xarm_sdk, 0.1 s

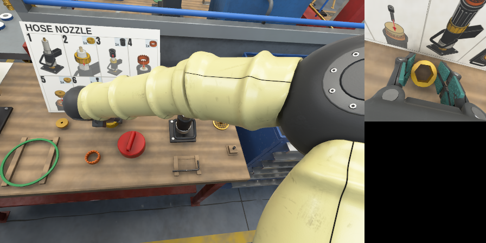R 813 -173 27, 44 -9 -90, -19 -98 1, 57. Camera 402 -285 599, 50 -22 -84, -24 -96 11
arm.set_servo_cartesian([812.5, -172.8, 27.5, 179.5, -26.4, -10.7])
arm.set_gripper_position(429)

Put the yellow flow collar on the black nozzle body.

arm.set_servo_cartesian([812.4, -173.6, 48.1, 179.3, -26.4, -10.6])
arm.set_gripper_position(354)
